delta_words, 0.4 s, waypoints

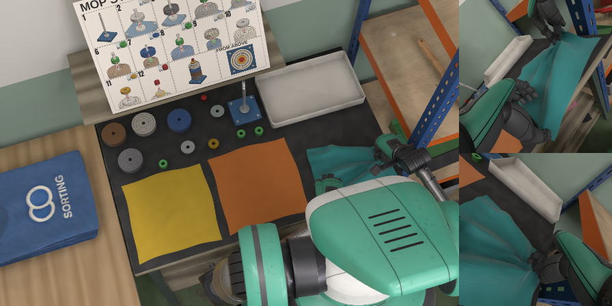R 384 1666 723, 0 100 0, -31 0 95, 0, tips 11 46 121, 22 51 126, 4 58 125, -13 48 122, -28 49 109. L 238 1694 608, 2 99 10, -13 10 -99, 66, tips 17 -4 124, 21 -85 125, 4 -85 126, -12 -85 122, -28 -87 109. Base. Camera 1709, -4 91 41, 100 4 0

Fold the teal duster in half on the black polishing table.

R right 0 open 1t508525486i496477488m500489495r500500500l500500500 L left 1 up 6 away 3 tipaway 0 close 11t497488500i501500499m500500500r500500500l500500500 B500500500
